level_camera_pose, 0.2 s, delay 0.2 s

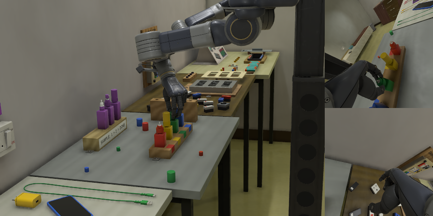R -19 405 2117, -1 100 0, -69 0 72, 47, tips 15 4 124, 15 89 125, 6 43 74, -10 40 66, -22 39 60. L 20 474 1674, 0 100 -1, -47 1 89, 19, tips 15 -30 124, 24 -64 125, 6 -64 124, -10 -42 56, -22 -42 51. Base. Camera 576, -1 26 97, 100 4 0
R495601779499600500431500572047t500500500i500500500m500500500r500500500l500500500 L505619669500600499453501589019t500500500i500500500m500500500r500500500l500500500 B500500500

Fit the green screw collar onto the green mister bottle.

Rt500501500 L505619669500600499420500560029t500505500i500494500m500494500r500501501
